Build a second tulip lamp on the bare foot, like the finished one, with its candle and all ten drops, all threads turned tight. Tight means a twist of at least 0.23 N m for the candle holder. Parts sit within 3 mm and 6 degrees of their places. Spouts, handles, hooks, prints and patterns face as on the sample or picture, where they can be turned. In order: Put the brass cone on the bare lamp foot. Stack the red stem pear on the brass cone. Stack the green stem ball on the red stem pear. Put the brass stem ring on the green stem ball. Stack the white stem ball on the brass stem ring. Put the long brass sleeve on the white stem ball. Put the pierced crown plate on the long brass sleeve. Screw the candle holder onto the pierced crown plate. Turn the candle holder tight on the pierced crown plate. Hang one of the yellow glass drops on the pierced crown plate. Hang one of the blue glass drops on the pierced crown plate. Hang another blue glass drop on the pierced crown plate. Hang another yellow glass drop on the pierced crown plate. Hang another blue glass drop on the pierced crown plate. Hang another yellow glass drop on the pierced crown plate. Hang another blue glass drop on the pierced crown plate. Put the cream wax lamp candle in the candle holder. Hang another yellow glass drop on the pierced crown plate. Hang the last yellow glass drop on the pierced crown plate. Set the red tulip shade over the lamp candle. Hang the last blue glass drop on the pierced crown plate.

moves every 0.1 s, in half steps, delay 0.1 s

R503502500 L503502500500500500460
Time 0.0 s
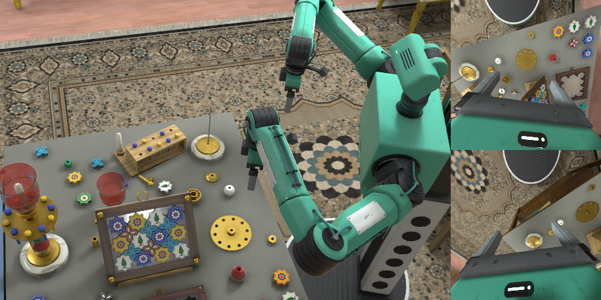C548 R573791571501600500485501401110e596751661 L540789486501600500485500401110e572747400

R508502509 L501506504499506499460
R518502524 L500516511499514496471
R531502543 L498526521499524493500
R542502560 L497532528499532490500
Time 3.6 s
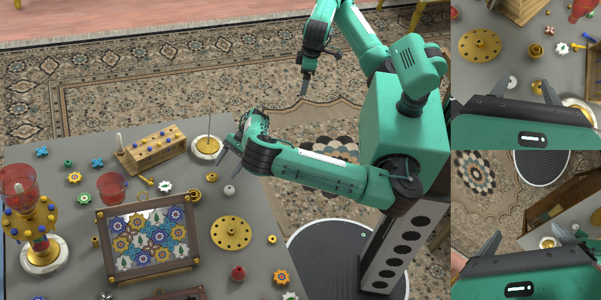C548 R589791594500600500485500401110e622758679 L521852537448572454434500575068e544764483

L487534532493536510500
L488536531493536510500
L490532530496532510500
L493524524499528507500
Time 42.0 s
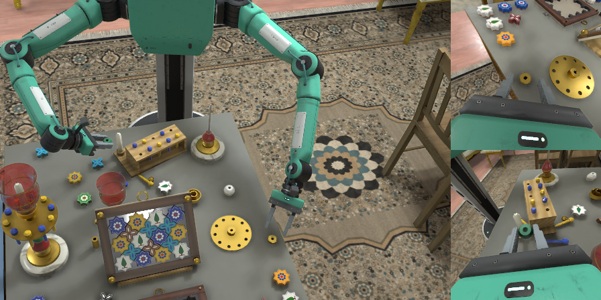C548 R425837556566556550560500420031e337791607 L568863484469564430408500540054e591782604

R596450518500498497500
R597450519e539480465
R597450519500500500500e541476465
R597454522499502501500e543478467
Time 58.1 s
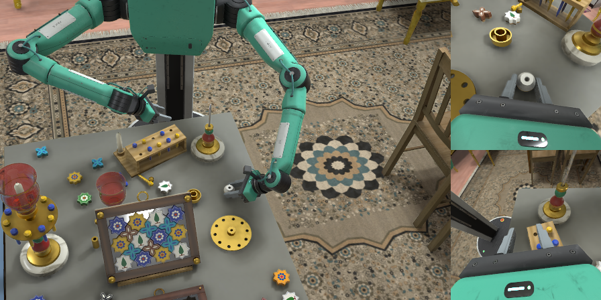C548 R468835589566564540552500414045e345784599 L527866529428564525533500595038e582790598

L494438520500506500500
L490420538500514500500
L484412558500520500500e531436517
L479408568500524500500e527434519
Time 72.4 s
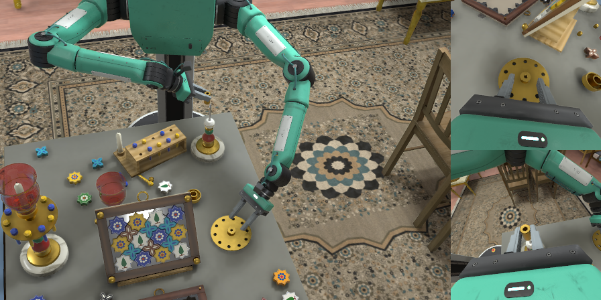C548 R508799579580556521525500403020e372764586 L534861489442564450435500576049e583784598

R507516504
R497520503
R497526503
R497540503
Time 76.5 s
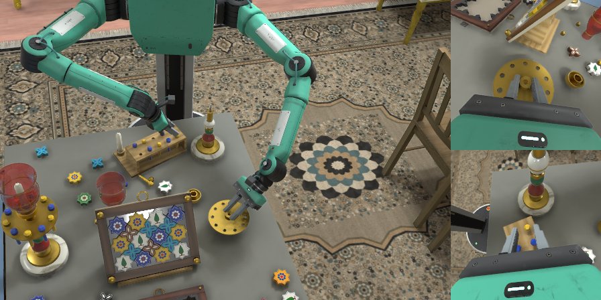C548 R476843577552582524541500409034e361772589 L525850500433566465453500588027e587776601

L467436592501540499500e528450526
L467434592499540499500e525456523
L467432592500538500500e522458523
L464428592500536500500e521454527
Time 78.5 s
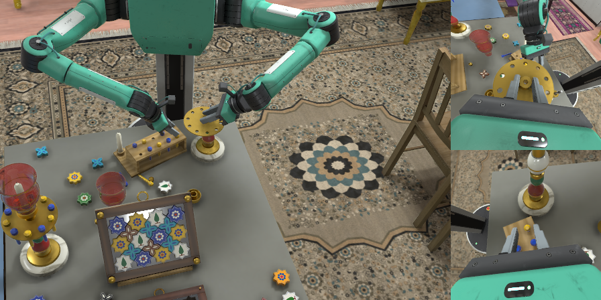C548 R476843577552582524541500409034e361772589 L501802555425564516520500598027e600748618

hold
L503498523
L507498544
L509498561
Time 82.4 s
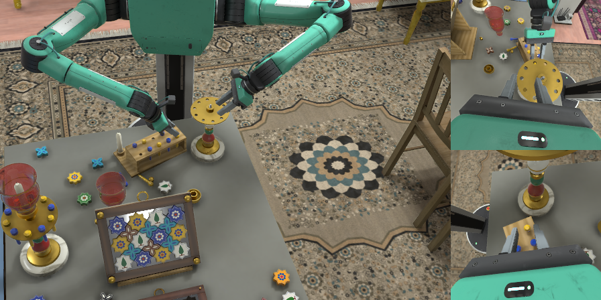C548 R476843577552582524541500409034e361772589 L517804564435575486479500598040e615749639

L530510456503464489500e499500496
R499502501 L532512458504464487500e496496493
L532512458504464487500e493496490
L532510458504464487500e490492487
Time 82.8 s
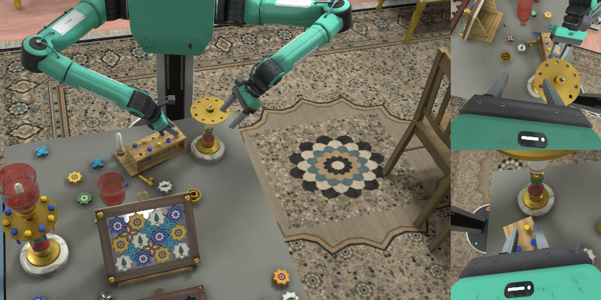C548 R476843577552582524541500409034e361772589 L523806555446580474457499590075e614749638

L532510461506462489500e487488484
L529510461506464489500e487490481
L524514462507464490500e483492474
L520516463510464490500e476484470
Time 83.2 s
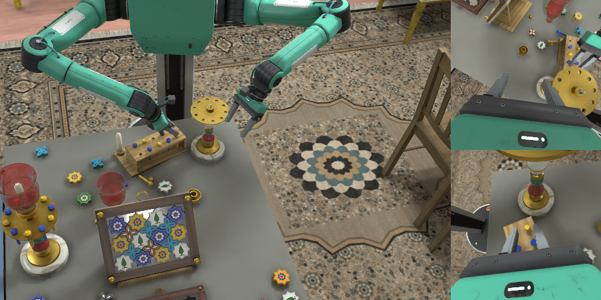C548 R476843577552582524541500409034e361772589 L530808546461585466434499575075e612748635

L513518468510464490500e475490466
L509522469509464492500e475496463
L505526470509464492500
L497528472510464493500
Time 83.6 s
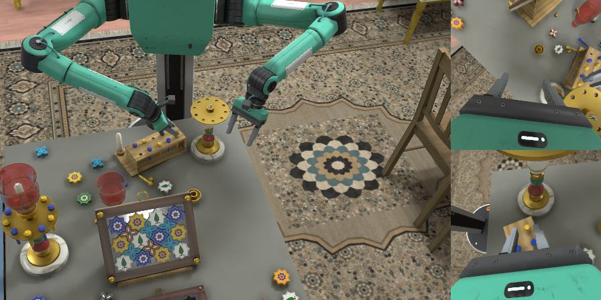C548 R476843577552582524541500409034e361772589 L533813539476590464416499555075e606746627

L489532474510464493500
L485536476511464494500e455496449
L478538477511464494500e455510446
L472540480513464496500
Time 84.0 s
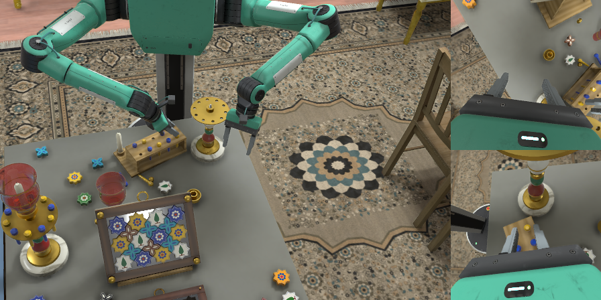C548 R476843577552582524541500409034e361772589 L529822533490594468404499527075e597745617

L468544481511464497500
L462544484511464497500
L458548485513464499500
L456550484513464499500
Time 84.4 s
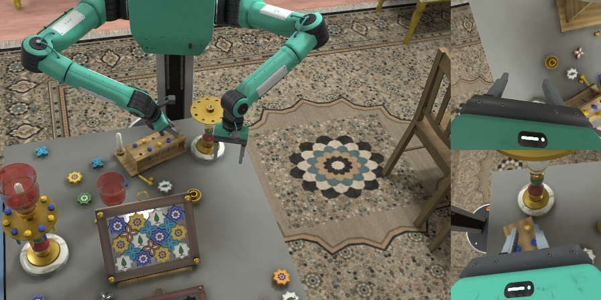C548 R476843577552582524541500409034e361772589 L522830529498597475400499504075e585746605

L455550483511464500500
L453548484513464502500
L455548485511466503500
L455548485511466503500
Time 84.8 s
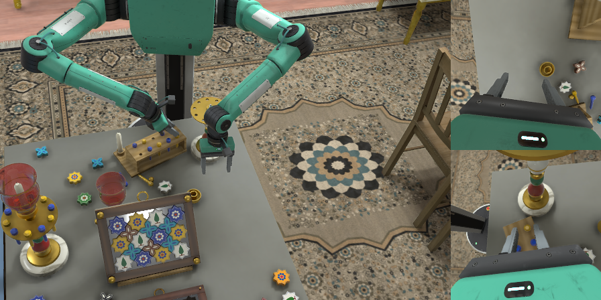C548 R476843577552582524541500409034e361772589 L513841525503599485403500477075e571752595

L455548485511464503500
L453548484510464504500
L452550483511466506500
L455546485510466507500
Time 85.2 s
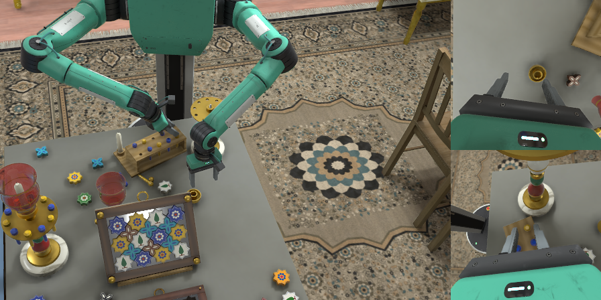C548 R476843577552582524541500409034e361772589 L502853521502600496414500449075e559760588

L461540488508470506500
L469530491506478506500
L482518496503488503500
hold
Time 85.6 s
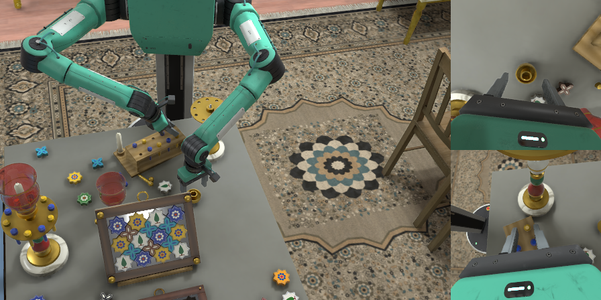C548 R476843577552582524541500409034e361772589 L496858519500600500422500438075e552767585

hold
hold
hold
R483502511 L500514503e493502499
R463502519 L500528503
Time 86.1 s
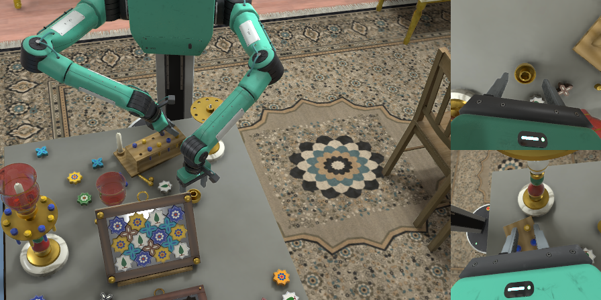C548 R475843577552582524541500409034e360772590 L497859519500600500422500438075e551767585

R440500530 L500534503
R426500539 L500532503500500500493
R420502544 L501530504
R422502543e427492552 L500524503497500500493
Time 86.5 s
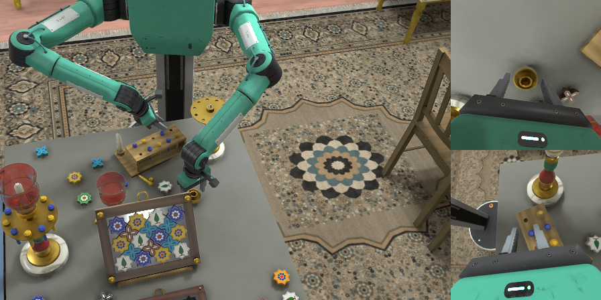C548 R461843585553582523541500409034e346772598 L497866519500600500422500438068e550771584

R436502535
R453502526 L501504501500500500493
R477502514
L501502501500500500493
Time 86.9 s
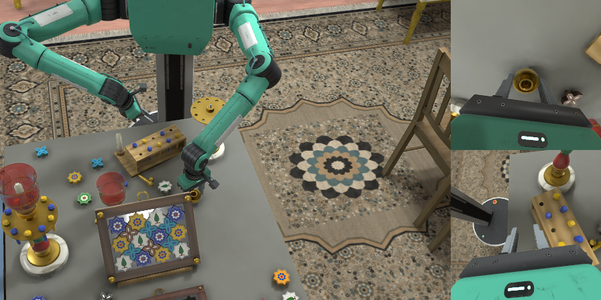C548 R450843590553582524541500409034e337771606 L497868519500600500422500438054e550772584

R501502501
hold
hold
L500498503500500500493
L500490503
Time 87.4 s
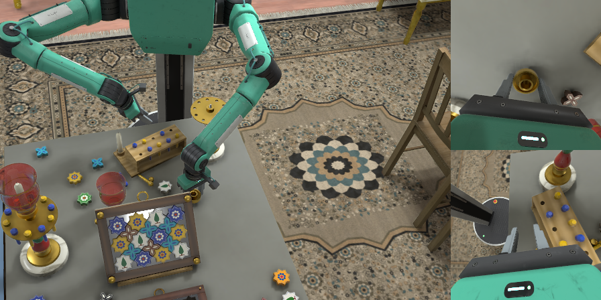C548 R450843590553582524541500409034e337771606 L497867520500600500422500438053e550772584

L500476503
L500456506500498500500
L500440514500494500500
L503422531500488500500
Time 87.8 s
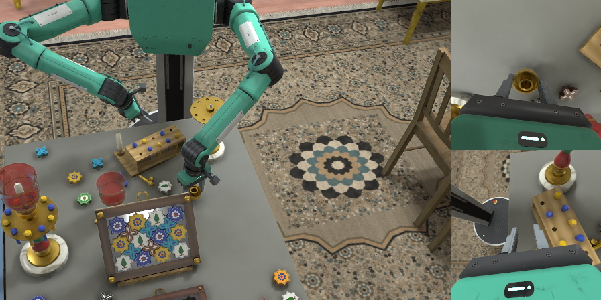C548 R450843590553582524541500409034e337771606 L497859520500600500423500436053e553766585

L504410547500484500500
L505404554500482500500
L504404555500480500500
L505404557501480501500e529426533
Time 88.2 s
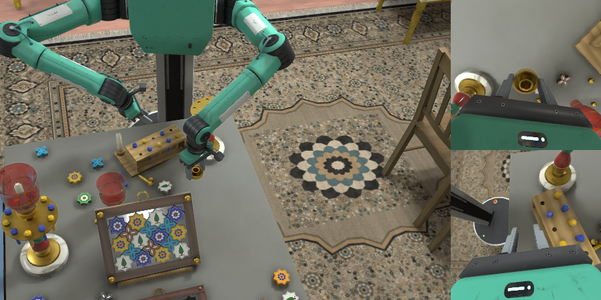C548 R450843590553582524541500409034e337771606 L498839531500600499432499427053e561751591

L505408557503480500500
L505410559501478499500
L504412567500478500500
L505418574500474500500
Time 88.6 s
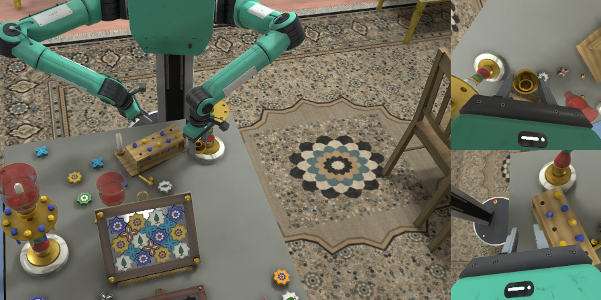C548 R450843590553582524541500409034e337771606 L499820543500600499444499417053e568736600

L508424582501470501500
L508436588501468501500
L508446593501466499500
L507458599501464499500e525448557
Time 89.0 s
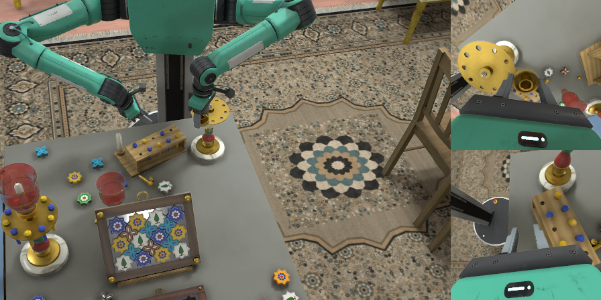C548 R450843590553582524541500409034e337771606 L501805561500600499465499406053e575725611

L507468599503464500500
L506478584501468501500
L505486562500476500500
L502496534
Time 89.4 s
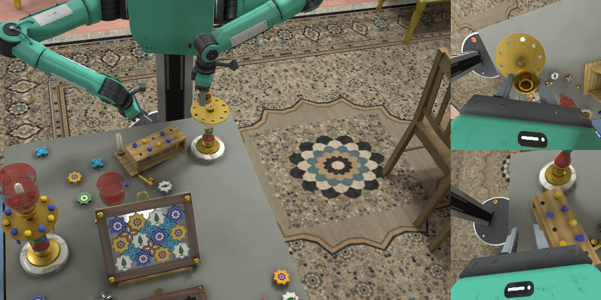C548 R450843590553582524541500409034e337772606 L502799578500600499487499401053e580717621

L500500514503496500500
hold
hold
L500500503
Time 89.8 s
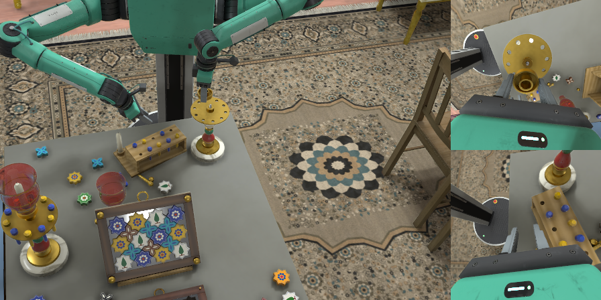C548 R450843590553582524541500409034e337772606 L502799580500600501489501401053e580717621

hold
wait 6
L510506502
L520512500
R501502501 L525516500
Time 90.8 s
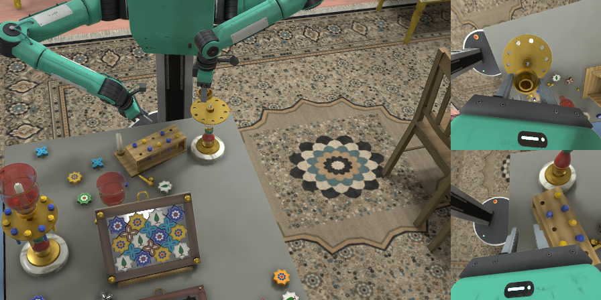C548 R450843590553582524541500409034e337771606 L503800579500600500489500401053e582718622

L524516499
L514516500499500499500
L504516501
L499516504
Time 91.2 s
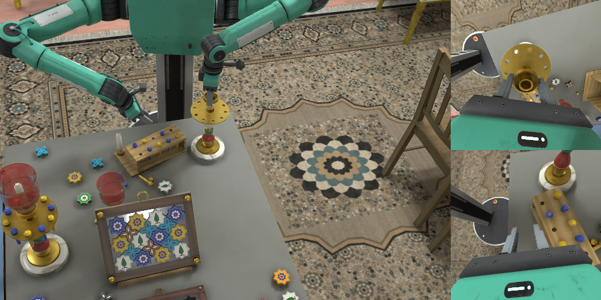C548 R451843590552582524541500409034e337772606 L508804579500600500489500401053e584720622

L499516501
L499516501
L499516501
hold
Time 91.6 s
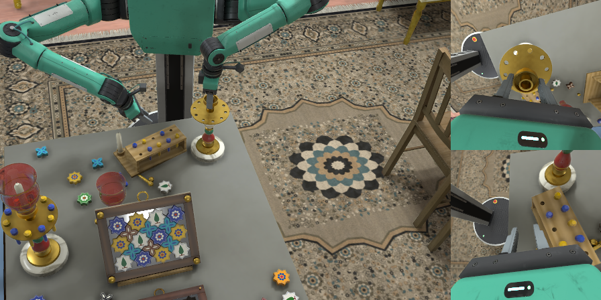C548 R450843590553582524541500409034e337772606 L507807579500600500489500401053e584721621

hold
hold
L500500503499516501500
L500502503499536501500
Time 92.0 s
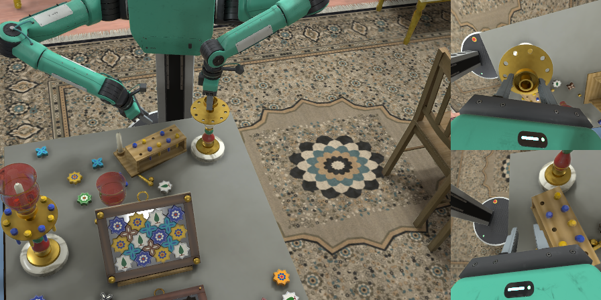C548 R450843590552582524541500409034e337772606 L507808579500600500488500401053e584721621

L499502501500568500500e510518493
L499502501500594500500
L499502501500608500500
L499502501500612500500e514530489
